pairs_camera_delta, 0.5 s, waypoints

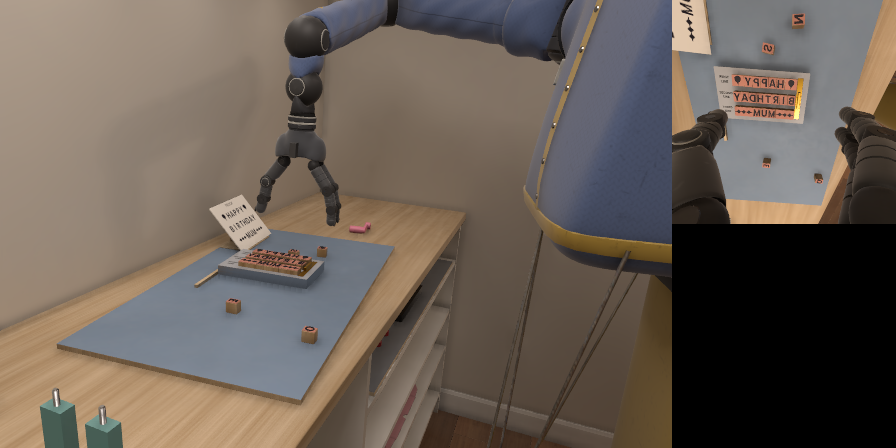R -86 -32 1127, -8 96 28, 96 15 -25, 149, tips 0 -87 177, 15 83 179, -15 84 179. Base. Camera 455, 5 -96 -28

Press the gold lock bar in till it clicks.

position x=-3 y=-20 z=-6 rotation rx=-0.3 ry=+0.3 rz=-1.1 grip=+4 thumb thumb_x=+0 thumb_y=-4 thumb_z=+0 index index_x=+0 index_y=+7 index_z=-1 middle middle_x=+0 middle_y=+6 middle_z=-1 | base forward=+0 left=+0 turn_left=+0.0
